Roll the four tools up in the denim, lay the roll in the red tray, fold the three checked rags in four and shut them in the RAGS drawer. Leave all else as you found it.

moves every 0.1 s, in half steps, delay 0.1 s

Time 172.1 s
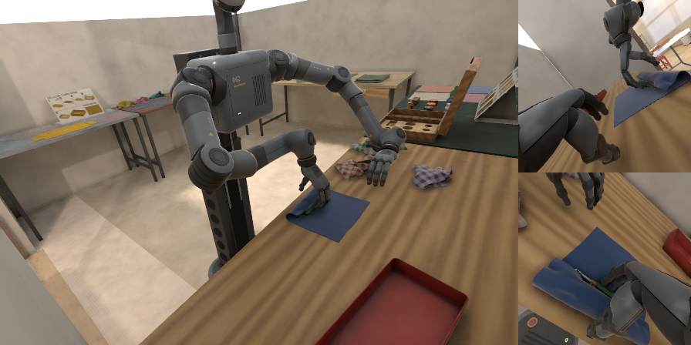C528 R533636448472593524570537439072t517502624i528591625m506591625r483591621e462569390 L593633459471585456547552571057t517490624i527417625m506416625r484417621e580553549

R514488483498500496500t500501500i500501500m500500499r500495500 L491496498510476495500t500495500i500502500m500501500
R514488480495500496500t500506500i500498500m500499500r500496500 L490494497510472495500t500501500i500501500
R514490478495500496500t500502500i500496500m500497500 L490496497510472495500t500497500i500503500m500502500
R514492478495500496500i500497499e501484490 L491496495508474496500t500499500i500501500
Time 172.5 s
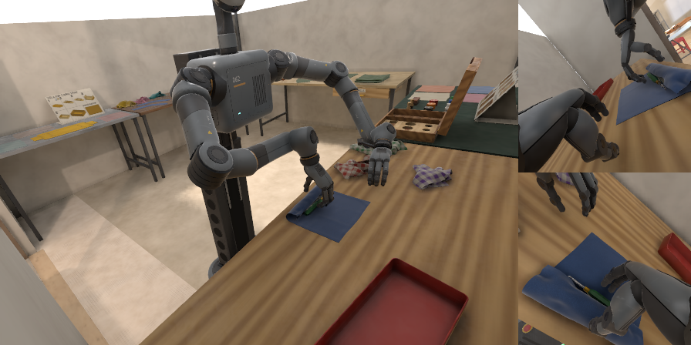C528 R535633445474594523571535438059t517510624i527585625m506585625r484582621e462567389 L592632458482589458534545582053t517488624i527419625m506418625r484419621e579549558

R512492476497500495500t500499500i500501500m500499500r500499500 L490496494510472498500t500496500i500502500
R509492474497500495500t500506500i500498500m500499500 L488496493511472496500t500500499i500500501
R507492470495498493500t500501500 L485496493511474496500t500501500i500499500
R506492468494498495500t500503500i500497500m500498500 L484496491513474498500i500499500
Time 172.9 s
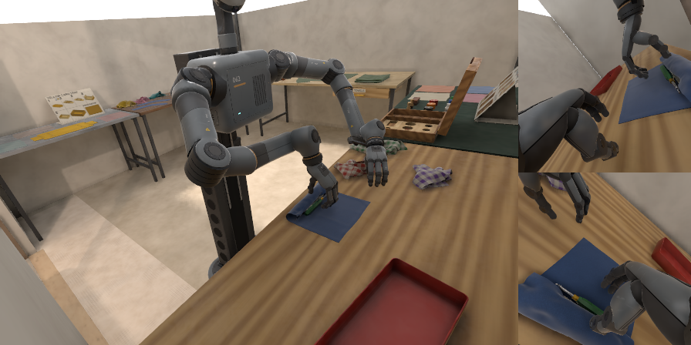C528 R538631439477595520572530438052t517513624i527582625m506582625r484581621e461564387 L590631457493592463517538591049t517486623i527420625m506419625r484419621e577547564

R504494467494498495500t500499500m500499500 L483496489511472499500
R504494467495498493500 L483498489511472499500
R501494467494498492500 L483498489511474499500
R500496466494500492500 L483496489511474499500
